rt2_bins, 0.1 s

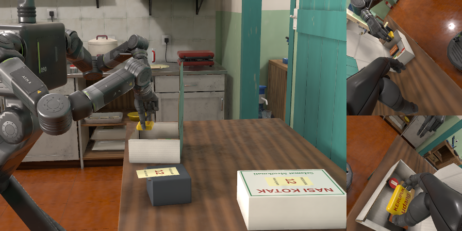R 440 0 126, 10 2 -99, -21 98 0, 69, tips 15 5 125, 24 89 125, 7 89 125, -10 42 57, -21 41 52. L 311 342 168, 17 5 -98, -27 96 0, 88, tips 15 5 124, 24 -98 125, 6 -98 125, -10 -40 66, -22 -39 59. Base. Camera 973 -1507 543, -27 93 -24, 96 27 -1

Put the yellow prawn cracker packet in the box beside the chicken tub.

0 127 128 116 128 128 128 110 128 128 128 128 128 128 128 128 128 128 128 128 128 128 128 128 128 128 128 128 128 22 128 128 128 128 128 128 128 128 128 128 128 128 128 128 128 128 128 128
